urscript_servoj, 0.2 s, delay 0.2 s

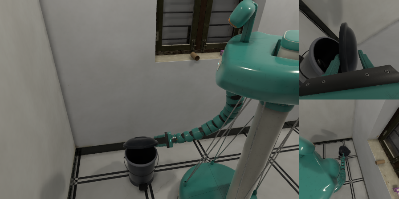R joints -46 -5 8 19 34 7 102, 506 38 408, 80 57 -17, 37 -25 89, 55. Torso joints 436. Camera -69 1003 1457, 47 -71 -52, -83 -56 1
servoj([-0.8107, -0.0951, 0.1468, 0.3242, 0.5874, 0.1272, 1.7796])
rq_move(127)
set_torso([0.436])

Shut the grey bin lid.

servoj([-0.9140, -0.0563, 0.0943, 0.2271, 0.4578, 0.2360, 1.6317])
